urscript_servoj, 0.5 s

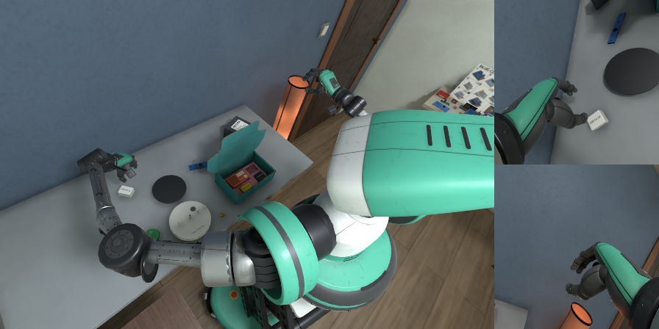R joints 4 67 8 125 -155 27 -134, 545 -301 404, 81 15 -56, 55 10 83, 28, tips 14 16 124, 21 58 125, 4 59 125, -10 40 66, -21 39 60. L joints 60 60 -61 61 100 -57 -55, 567 448 107, 4 11 -99, -74 67 5, 57, tips 19 -27 126, 21 -99 126, 4 -99 126, -10 -40 67, -21 -38 61. Torso joints 355. Base. Camera -63 390 904, 49 -40 -78, -47 -87 15
servoj([0.0612, 1.1607, 0.1412, 2.1844, -2.7046, 0.4759, -2.3411]) # right
rq_move(182) # right
set_thumb([0.014, 0.016, 0.124]) # right
set_index([0.021, 0.058, 0.125]) # right
set_middle([0.004, 0.059, 0.125]) # right
set_ring([-0.010, 0.040, 0.066]) # right
set_little([-0.021, 0.039, 0.060]) # right
servoj([1.0445, 1.0517, -1.0565, 1.0592, 1.7419, -0.9879, -0.9675]) # left
rq_move(104) # left
set_thumb([0.019, -0.027, 0.126]) # left
set_index([0.021, -0.099, 0.126]) # left
set_middle([0.004, -0.099, 0.126]) # left
set_ring([-0.010, -0.040, 0.067]) # left
set_little([-0.021, -0.038, 0.061]) # left
set_torso([0.355])
set_base([0.000, 0.000, 0.0000])

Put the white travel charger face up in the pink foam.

servoj([0.0619, 1.1594, 0.1398, 2.1844, -2.7061, 0.4766, -2.3412]) # right
rq_move(181) # right
set_thumb([0.015, 0.016, 0.124]) # right
servoj([0.9286, 1.0872, -0.9950, 1.0052, 1.8749, -0.9372, -1.1581]) # left
rq_move(105) # left
set_thumb([0.020, -0.027, 0.126]) # left
set_base([0.000, 0.000, -0.0005])
